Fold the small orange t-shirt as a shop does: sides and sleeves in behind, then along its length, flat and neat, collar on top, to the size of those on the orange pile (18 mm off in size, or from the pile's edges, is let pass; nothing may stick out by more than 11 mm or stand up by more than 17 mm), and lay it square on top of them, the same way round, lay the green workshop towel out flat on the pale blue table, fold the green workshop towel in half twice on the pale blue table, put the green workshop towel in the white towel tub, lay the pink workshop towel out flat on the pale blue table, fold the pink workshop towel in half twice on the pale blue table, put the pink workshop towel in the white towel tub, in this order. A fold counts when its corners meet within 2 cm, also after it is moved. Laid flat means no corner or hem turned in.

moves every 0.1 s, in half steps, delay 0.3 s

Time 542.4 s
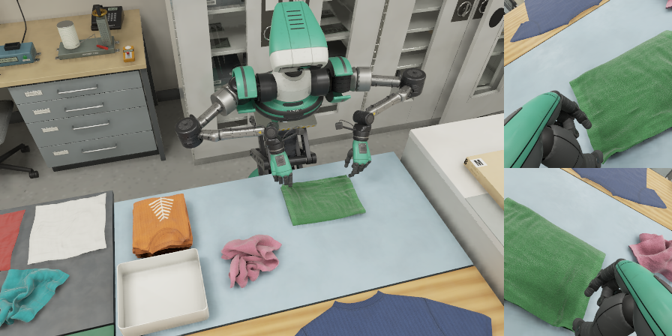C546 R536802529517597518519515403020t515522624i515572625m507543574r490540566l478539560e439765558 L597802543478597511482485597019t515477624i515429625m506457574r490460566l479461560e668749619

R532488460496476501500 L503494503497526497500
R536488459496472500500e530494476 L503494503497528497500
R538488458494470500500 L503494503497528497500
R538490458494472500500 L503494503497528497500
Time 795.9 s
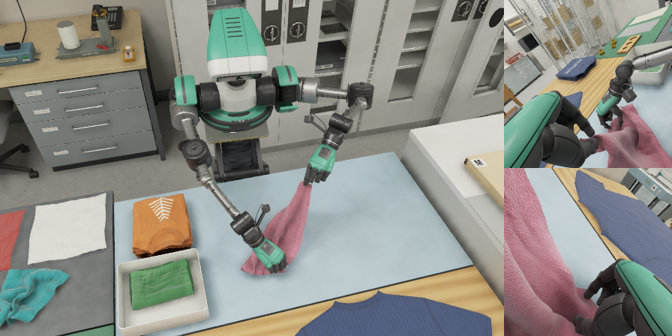C546 R521816443510599507580496440014t515527624i515568626m506543575r490540566l479539560e450761522 L545755485473595486539525589000t515460623i516443624m507455563r490457556l478458551e606741584

R500502500
R501502502t500499501
R501504502
Ri500497499
Rt501502499i501496499m500501500
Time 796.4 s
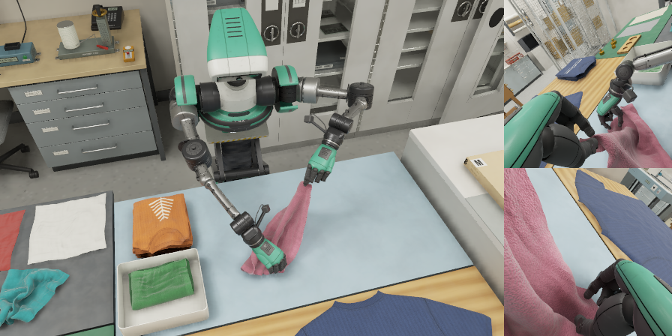C546 R521816443510599507580496440014t515527624i515568626m506543575r490540566l479539560e450761522 L545755485473595486539525589000t515460623i516443624m507455563r490457556l478458551e606741584

R500504500t501509498i502490498m500501498r500500498l500500499
Rt501514496i502486496m500500497r500500497l501500497
R501504502t501514496i502487496m500500497
Rt501508498i501493498m500500497r500500497l501501497
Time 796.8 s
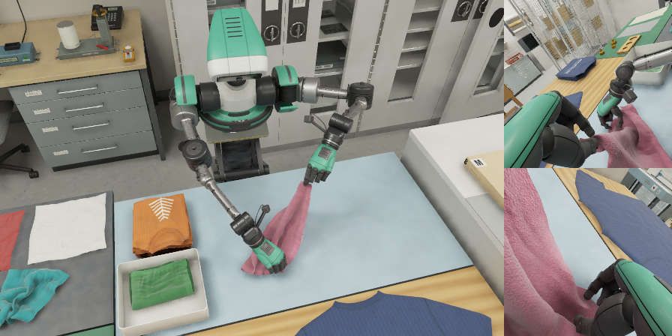C546 R521817443510599507580496440011t515528624i515565625m507543574r490540566l479539560e451761522 L545755485473595486539525589000t515460623i516443624m507455563r490457556l478458551e606741584

Rt500502500i500498500m500500497r500500497
R500502500t500500501i500500501m500500497r500500497l500500498
R500504500t500499501i500501501m500500497r500500497l500500498
Rt500499501m500500497r500501498
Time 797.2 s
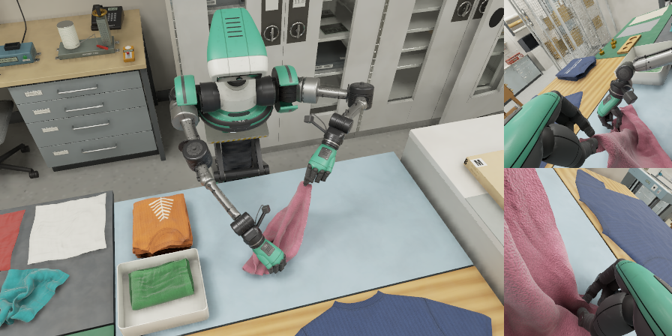C546 R521817443510599507580496440000t516537622i517556623m507544570r490540562l479540556e450761522 L545755485473595486539525589000t515460623i516443624m507455563r490457556l478458551e606741584

Ri499501501l500501499
R500506500t500499501i499502501m500500501r499501501l500500501
Rt499497501i499504501m499500508r500499507l500499506
Rr500499507
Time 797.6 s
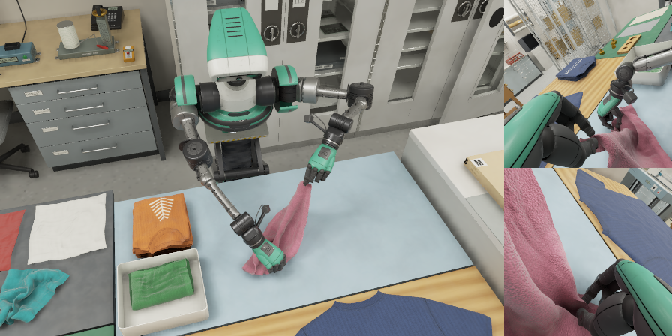C546 R521817443510599507580496440000t516536623i517557624m507544566r491541559l479540554e451761522 L545755485473595486539525589000t515460623i516443624m507455563r490457556l478458551e606741584

Rt499499501
Rt500503501i500499501
hold
R498506501t500505500i500498501
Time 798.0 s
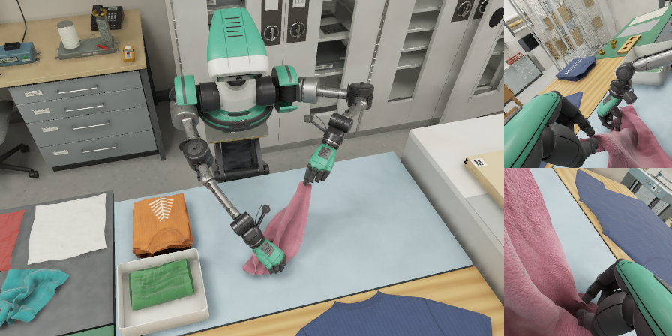C546 R521817443510599507580496440001t515535624i516558624m506544574r490540566l479539559e451761523 L545755485473595486539525589000t515460623i516443624m507455563r490457556l478458551e606741584

R500506500t499506499i500496500
R500506500t499507500i500494500
Rt500505499
Rt501511497i502491497m500500499r500500499l500500499
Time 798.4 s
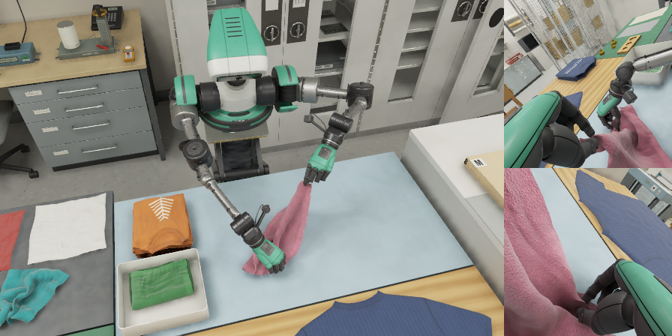C546 R521817443510599507580496440000t515537625i516557626m506544574r490540566l479539559e451761522 L545755485473595486539525589000t515460623i516443624m507455563r490457556l478458551e606741584

Rt501519494i503484494m501500497r500500497l500500497
R498506501t502523492i504480492l501500497
Ri503480492m500500497r500500497
Rm500500497r500500497l501501498
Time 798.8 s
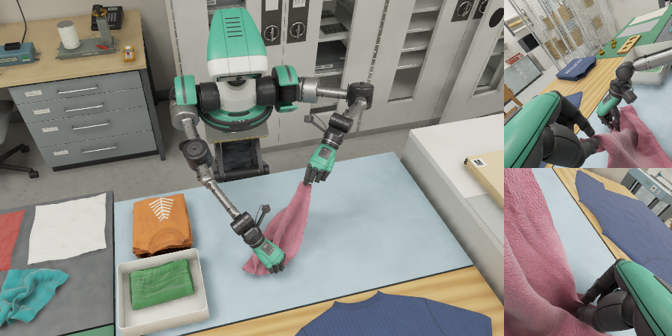C546 R521817443510599507580496440000t515538626i516556626m506544573r490540565l478539558e451761522 L545755485473595486539525589000t515460623i516443624m507455563r490457556l478458551e606741584

Rm500500497r500500497l501500498
Rm500500497r500500497l500500498
Rm500500497r500500497l500500498
Rm500500497l500500498
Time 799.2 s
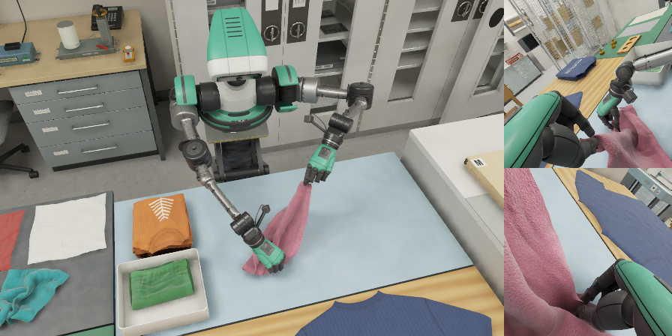C546 R521817443510599507580496440000t516539626i518556627m506544569r490540561l479540555e450761522 L545755485473595486539525589000t515460623i516443624m507455563r490457556l478458551e606741584

Rm500500497r500501498l500501498
Rm500500497
Rm500501498r499501499l500501499
Rr499501499l500501499
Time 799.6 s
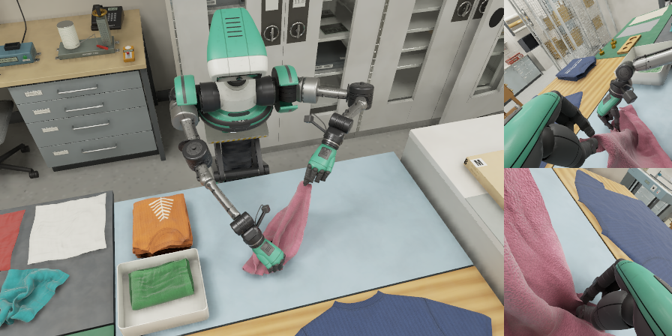C546 R521817443510599507580496440000t516539626i518556627m506544565r491540558l479540552e450761522 L545755485473595486539525589000t515460623i516443624m507455563r490457556l478458551e606741584

R501502502
R501496502r500501499
R499488503500502500500r500501499 L500498500501502502500
R496476501r500502499 L501496502
R496464501499504498500 L501494504501504502500
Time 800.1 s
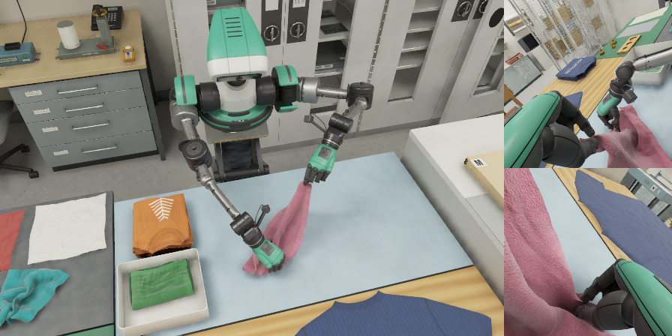C546 R521817443510599507580496440000t516539626i518556627m506545563r490542557l478541551e450761522 L545755485473595486539525589000t515460623i516443624m507455563r490457556l478458551e606741584

R494456502499506496500 L500494506500504500500
R492454503499508496500 L502494506502506499500
R489454504499508496500 L500494504502506499500
R487454505500508496500 L500492504502506499500
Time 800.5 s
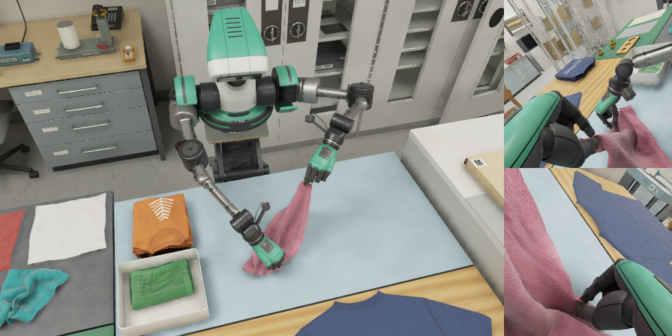C546 R520812443511599506578495438000t516540626i519556627m506545563r490543556l478542551e444759520 L545755485471595487541525588000t515460623i516443624m507455563r490457556l478458551e606741584

R485456506500508496500 L502492506502506499500
R483456506499510496500 L503492508502506499500
R481456507499510496500e456476497 L503492508502506499500
R479458506499510496500 L501492508500506500500
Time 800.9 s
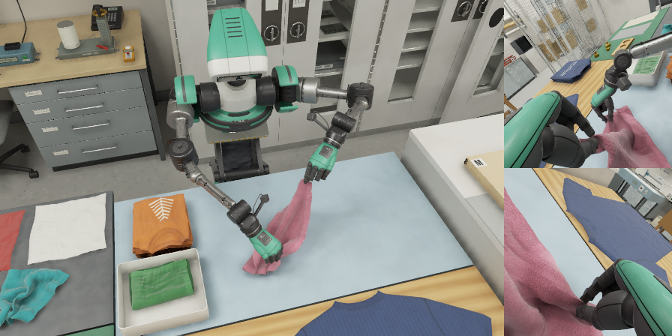C546 R518803443514599505574493434000t516540626i519556627m506545563r490543556l478542551e436756519 L545754486471595489544524587000t515460623i516443624m507455563r490457556l478458551e606741584

R479462506499508496500 L501490508500506500500
R479466508499506496500 L503492508502504499500
R483474506499506498500 L502492506
R489482504501504497500 L501494504502502499500
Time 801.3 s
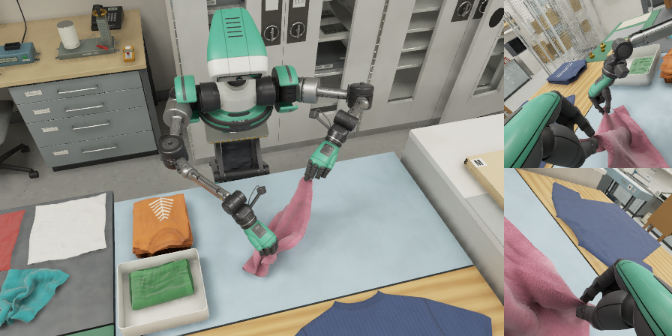C546 R514794444517599502569490429000t516540626i519556627m506545563r490543556l478542551e427752518 L546752487471595491548523585000t515460623i516443624m507455563r490457556l478458551e606740584

R494492502
R498496501 L501500502
hold
hold
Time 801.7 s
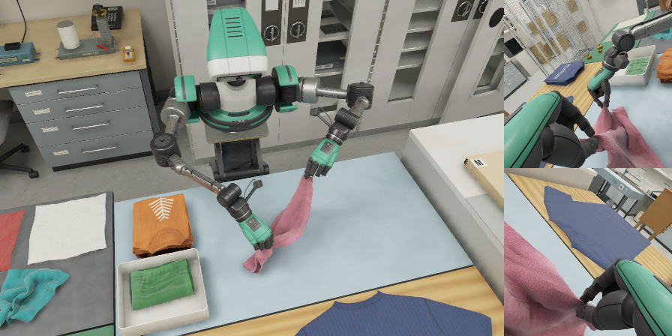C546 R512790445519598501567488426000t516540626i519556627m506545563r490543556l478542551e423751519 L546751488472596492550522584000t515460623i516443624m507455563r490457556l478458551e606740583

hold
hold
hold
hold
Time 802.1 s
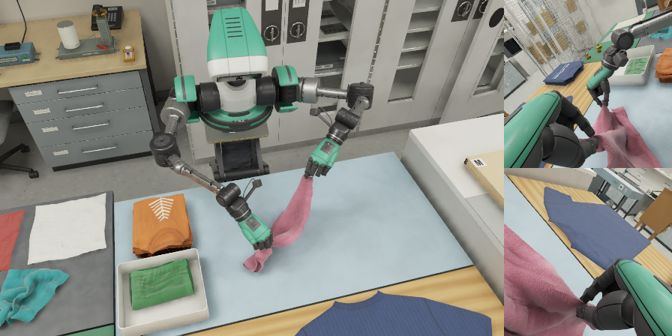C546 R512790445519598502567488426000t516540626i519556627m506545563r490543556l478542551e423751519 L546751489472596492550521584000t515460623i516443624m507455563r490457556l478458551e606740584

hold
hold
hold
hold
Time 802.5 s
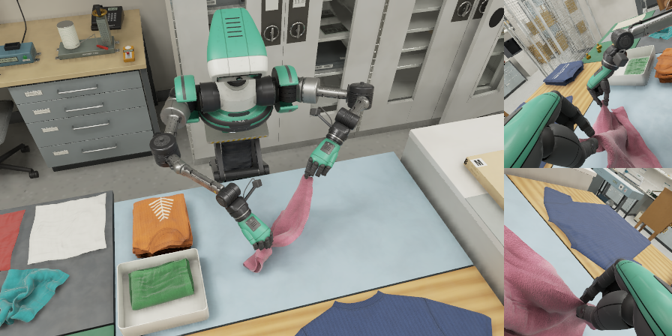C546 R511790445519598502567488426000t516540626i519556627m506545563r490543556l478542551e423751519 L546751488472596492550521584000t515460623i516443624m507455563r490457556l478458551e606740584

R494490502500502500500 L501496504499502498500
R489478504500504500500 L501494508499504498500
R479460508499506498500 L501488515499506498500
R475450513499508498500 L501488521499506498500
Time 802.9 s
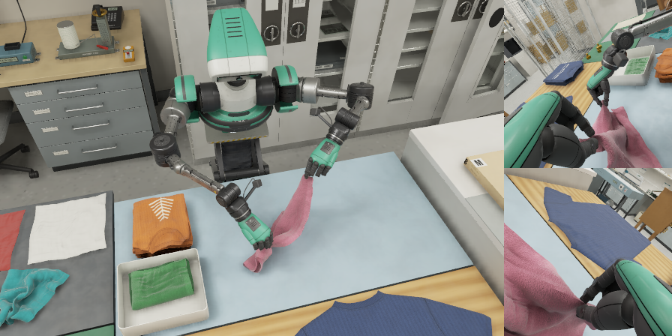C546 R511789445519598502566489426000t516540626i519556627m506545563r490543556l478542551e423751519 L546751489472596493550521584000t515460623i516443624m507455563r490457556l478458551e606740584

R469442516499510498500 L503486525501508497500
R469442520499510498500e460468508 L503484525501510497500
R467440521499510498500e459466511 L505484524500510496500
R467442525501510497500 L505486526500510496500
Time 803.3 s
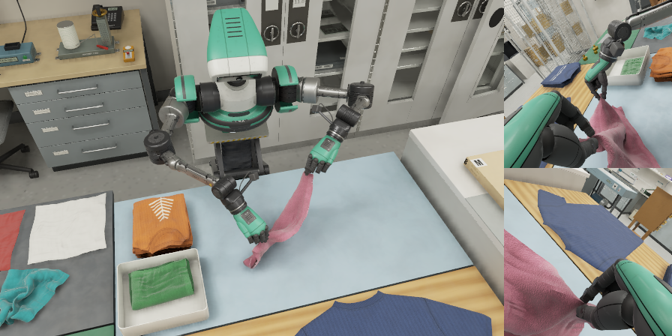C546 R507781447520598500562488423000t516540626i519556627m506545563r490543556l478542551e417747520 L547749492473596493554521582000t515460623i516443624m507455563r490457556l478458551e606740585

R467444527501510497500 L503486526502510495500
R468446529501510497500 L501486527501510497500
R468450529501510497500 L501486525501510497500
R467454531501510497500 L501488527501510497500
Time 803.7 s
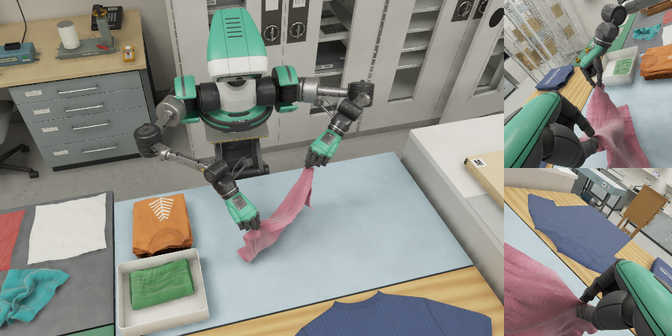C546 R500769452522598498556486418000t516540625i519556627m506545563r490543556l478542551e408741522 L548746497476597496560518578000t515460623i516444624m507455563r490457556l478458551e607739586

R468456533499510498500 L501488527500510496500
R468458535500510500500 L501490527500510496500
R471462536502510499500e467478521 L501490527500510496500e504492511
R471466536502510499500 L501490527501510497500
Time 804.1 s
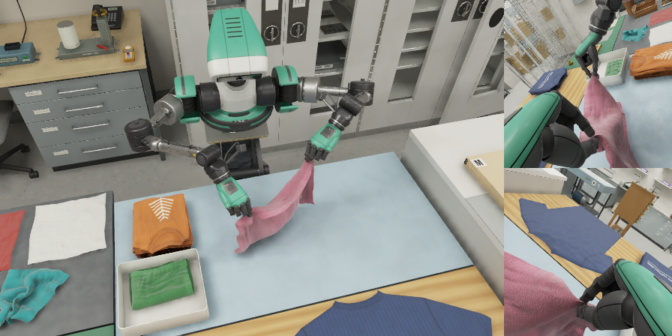C546 R494760458524597497550485415000t516540625i519556627m506545563r490543556l478542551e401738525 L548744502477597498566517574000t515460623i516444624m507455563r490457556l478458551e607739588

R470466541502510499500 L501490527501510497500
R467468544503512501500 L501492527500510496500i502512496
R469468548503512501500 L500492528500512496500
R468470552503510501500 L500490528501512497500
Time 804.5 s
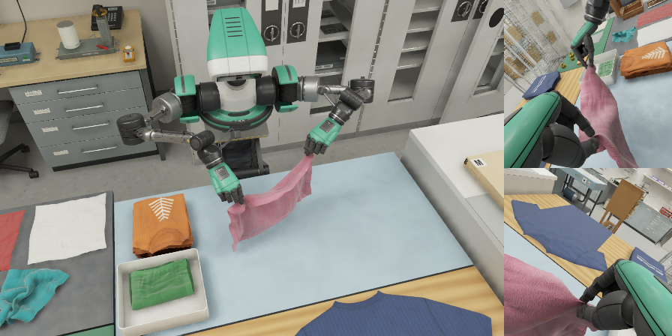C546 R488753465524597495543485411000t516540625i519556627m506545563r490543556l478542551e394734529 L549742508480598500571515569000t516460623i516444624m507455563r490457556l478458551e608738590

R469472556503510501500 L500492528501512497500t501487495i502513495
R468474557503510503500 L500492528499510498500
R468474559503510503500 L500492528499510496500
R469478560504510500500e472488527 L500492530499510496500
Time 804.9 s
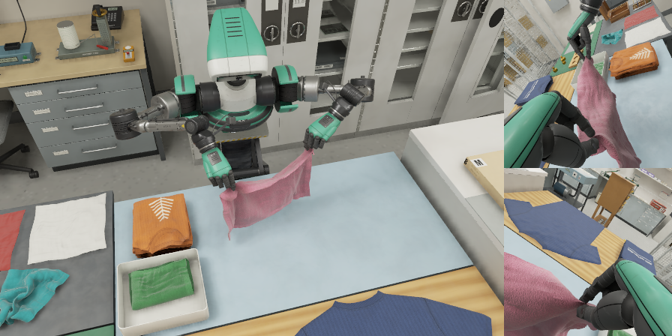C546 R482747475523597495536486408000t516540625i519556627m506545563r490543556l478542551e388732534 L549741513482598501576513563000t516461624i516444624m507455563r490457556l478458551e608738592

R472480562504512500500e472484529 L500494530500512496500
R472484562503512501500 L500496528501512497500
R473486561503512503500 L498498529501512497500
R475490558505510502500 L498498529499512498500
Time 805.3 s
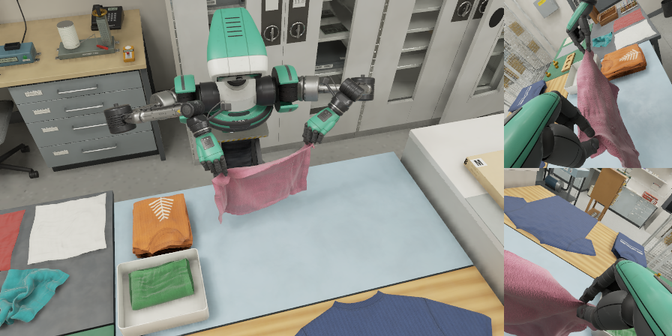C546 R475742487522597495529488405000t515540625i519556627m506545563r490543556l478542551e382730540 L549739519485599502581512557000t516461624i516444624m507455563r490457556l478458551e609738594

R477492560507510502500 L500498530497512497500
R477494560509512501500 L500500530497512497500
R480494561509512501500 L498500530497512497500
R480494561510512503500 L498498530497512499500
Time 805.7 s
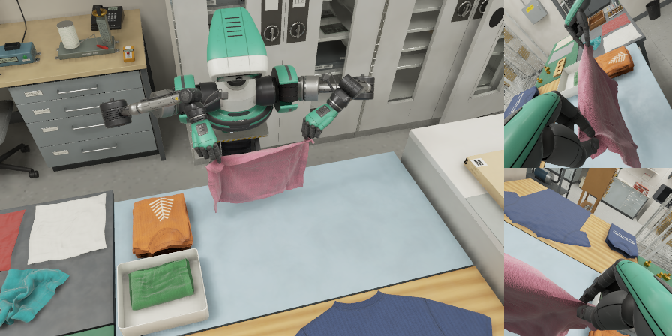C546 R470740499521598496521491403000t515540625i519556627m506545563r490543556l478542551e378729544 L549739525487599502586510551000t516461624i516444624m507455563r490457556l478458551e609739596

R481496558508512504500 L500498528497510499500
R483498553507510502500 L501500525497510499500
R487498541507508502500 L501500519499508498500
R490498529505506502500e495494508 L499498515499506498500
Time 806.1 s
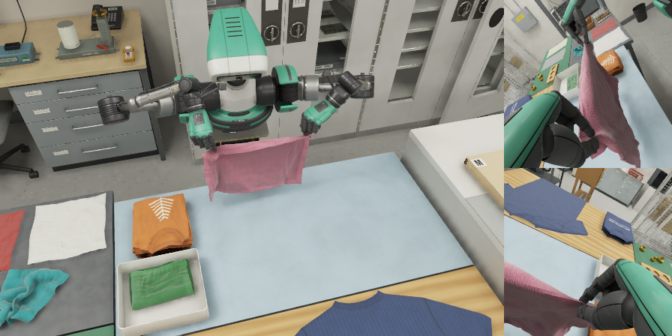C546 R466739511520598499513496401000t515540625i519556627m506545563r490543556l478542551e376728547 L549739530488599501590510543000t516461624i516444625m507455563r490457556l478458551e610740599

R495498515e496492508
hold
hold
L502500499
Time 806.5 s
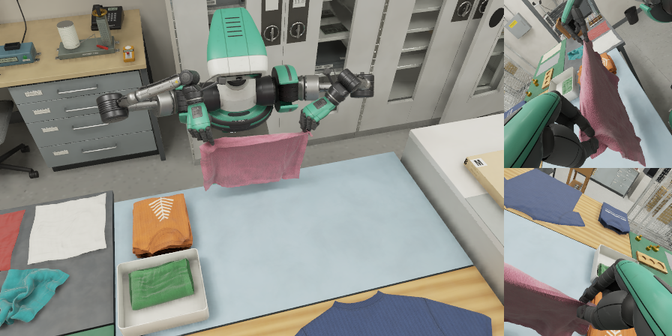C546 R464739518519598501508499400000t515540625i519556627m506545563r490543556l478542551e374727549 L549739534489599500591510539000t515460623i516443625m507455563r490457556l478458551e610740601

hold
hold
hold
hold
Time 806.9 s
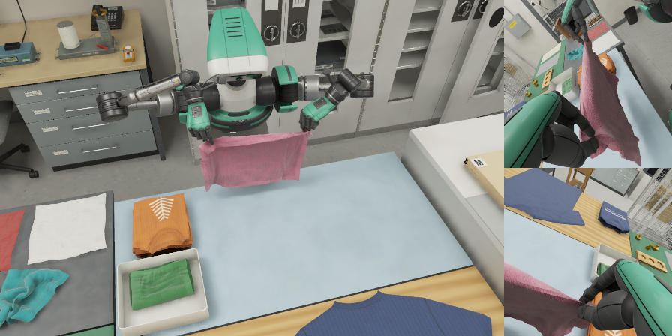C546 R464739518519598501508500400000t515540625i519556627m506545563r490543556l478542551e375727549 L549739534489599500592510539000t515460623i516443625m507455563r490457556l478458551e610740601

hold
hold
hold
hold
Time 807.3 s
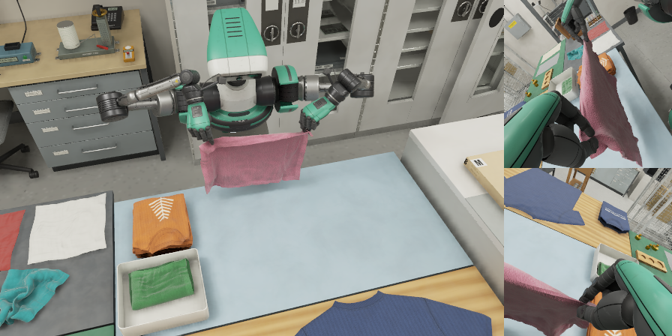C546 R464739518519598501508500400000t515540625i519556627m506545563r490543556l478542551e375726549 L549739534489599500592510539000t515460623i516443625m507455563r490457556l478458551e610740601

hold
hold
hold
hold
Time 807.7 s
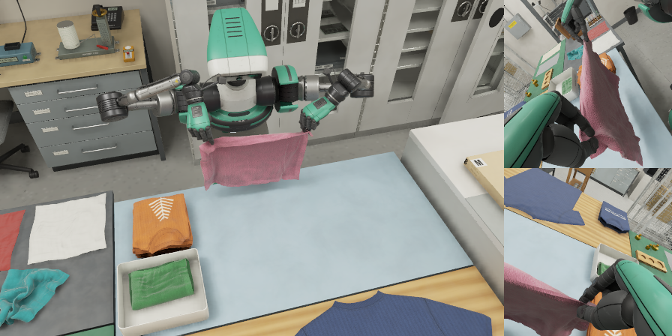C546 R464739518519598501508500400000t515540625i519556627m506545563r490543556l478542551e375726549 L549739534489599500592510539000t515460623i516443625m507455563r490457556l478458551e610740601

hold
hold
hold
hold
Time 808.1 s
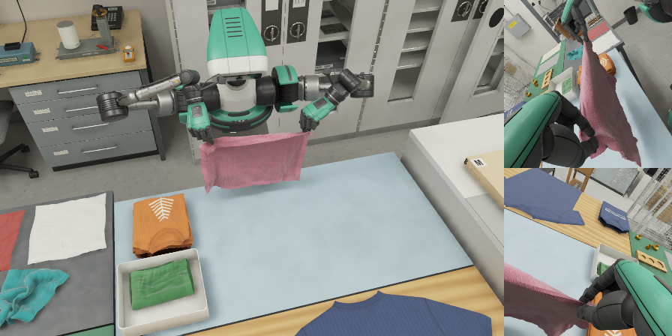C546 R464739518519598501508500400000t515540625i519556627m506545563r490543556l478542551e375726549 L549739534489599500592510539000t515460623i516443625m507455563r490457556l478458551e610740601

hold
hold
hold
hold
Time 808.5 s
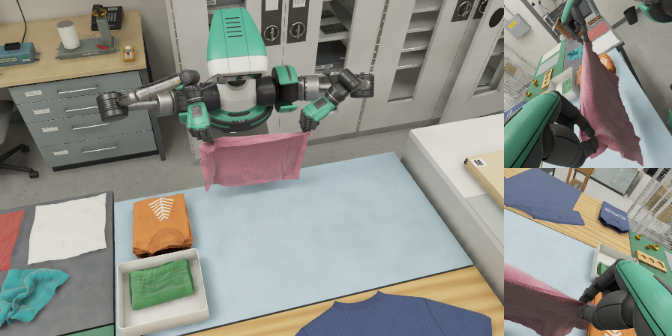C546 R464739518519598501508500400000t515540625i519556627m506545563r490543556l478542551e375726549 L549739534489599500592510539000t515460623i516443625m507455563r490457556l478458551e610740601

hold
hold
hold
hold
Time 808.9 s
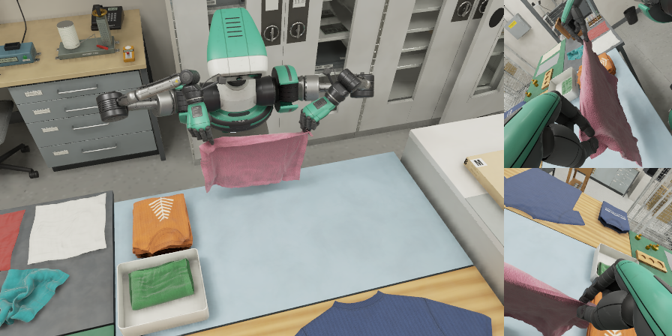C546 R464739518519598501508500400000t515540625i519556627m506545563r490543556l478542551e375726549 L549739534489599500592510539000t515460623i516443625m507455563r490457556l478458551e610740601

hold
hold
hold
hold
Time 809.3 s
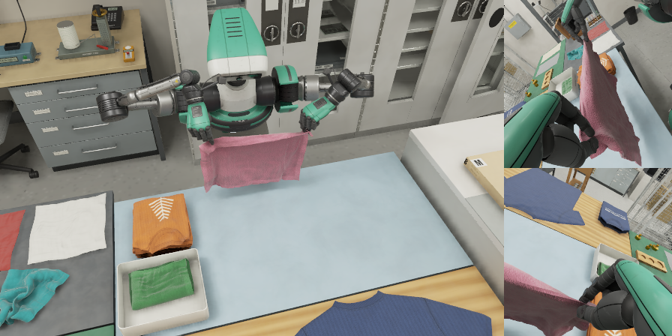C546 R464739518519598501508500400000t515540625i519556627m506545563r490543556l478542551e375726549 L549739534489599500592510539000t515460623i516443625m507455563r490457556l478458551e610740601

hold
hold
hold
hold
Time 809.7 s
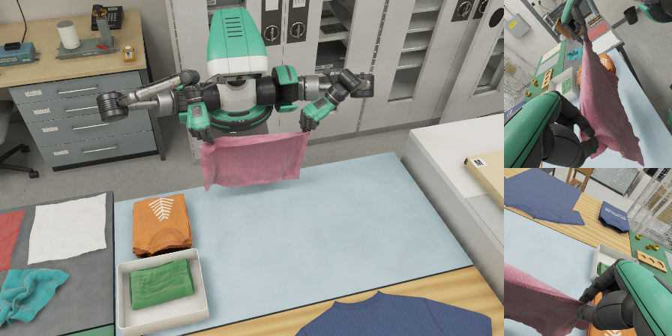C546 R464739518519598501508500400000t515540625i519556627m506545563r490543556l478542551e375726549 L549739534489599500592510539000t515460623i516443625m507455563r490457556l478458551e610740601

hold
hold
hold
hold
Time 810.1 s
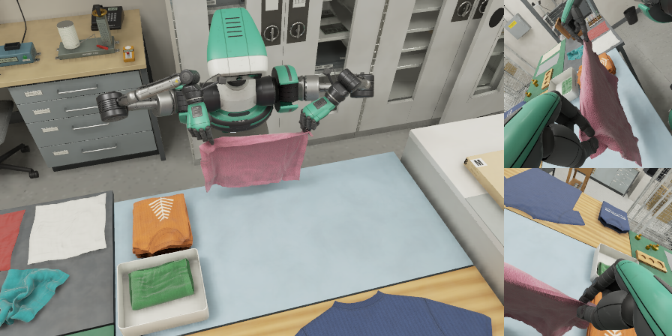C546 R464739518519598501508500400000t515540625i519556627m506545563r490543556l478542551e375726549 L549739534489599500592510539000t515460623i516443625m507455563r490457556l478458551e610740601

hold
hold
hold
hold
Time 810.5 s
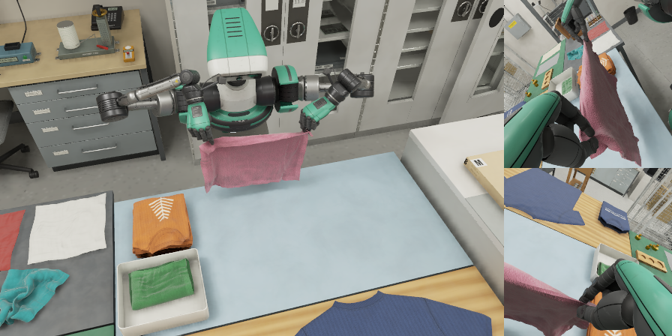C546 R464739518519598501508500400000t515540625i519556627m506545563r490543556l478542551e375726549 L549739534489599500592510539000t515460623i516443625m507455563r490457556l478458551e610740601

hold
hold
R498502507 L499502509
R497508514 L498506518
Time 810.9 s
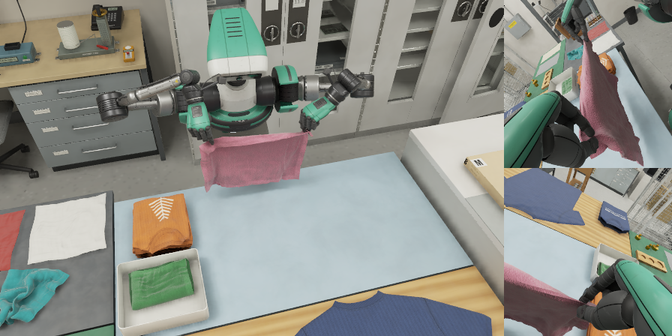C546 R464739518519598501508500400000t515540625i519556627m506545563r490543556l478542551e375726549 L549739534489599500592510539000t515460623i516443625m507455563r490457556l478458551e610740601

R494514524502500499500 L496514525
R494520525 L495520527
R495528521 L496530523
R497536514 L497536516
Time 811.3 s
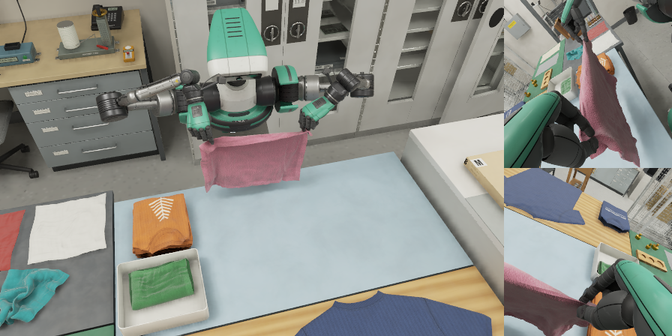C546 R464741521519598501508500400000t515540625i519556627m506545563r490543556l478542551e374727550 L548741536489599500591510539000t515460623i516443625m507455563r490457556l478458551e611741603

R498544507500500500500 L499544509500502500500
R499546503498500501500 L501546504
R500544494498502501500 L502544495497502499500
R501540487498502501500 L503540486497502499500
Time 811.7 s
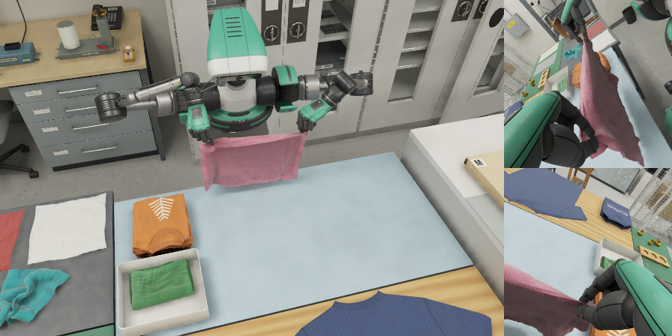C546 R463747524519598502508500400000t515540625i519556627m506545563r490543556l478542551e371730552 L547748540489599500592510539000t515460623i516443625m507455563r490457556l478458551e612744609

R506536475498502501500 L506536475497504499500
R507534466496502501500 L507534466497504497500
R507532457496502501500 L508532459
R507532457496502501500 L510532458497502497500
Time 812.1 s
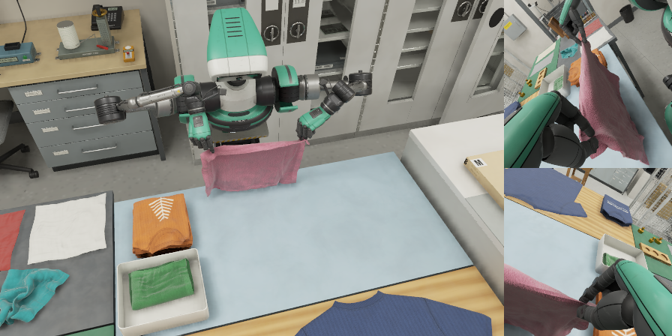C546 R464756522519598500507499400000t515540625i519556627m506545563r490543556l478542551e370733552 L548756538490599499593510536000t515460623i516443625m507455563r490457556l478458551e612745611

R507530457496504501500e507502489 L511532460497502499500
R507532461 L509532460497504497500
R508532463496504501500 L508532463495504498500e500498483
R507534466 L508534465495504498500e498498484
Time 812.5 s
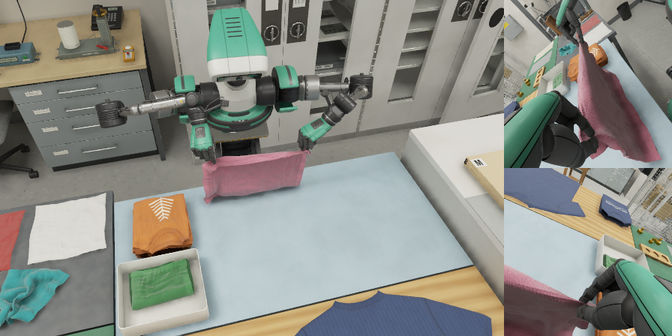C546 R465762514518598498505497400000t515540625i519556627m506545563r490543556l478542551e372735549 L549762530491600498594509534000t515460623i516443625m507455563r490457556l478458551e612746606

R506532464496502501500 L508534465
R506534464496502501500 L507534466497504497500
R506534464496504501500 L507534466497504497500
R507534466496504501500 L508534465497504497500
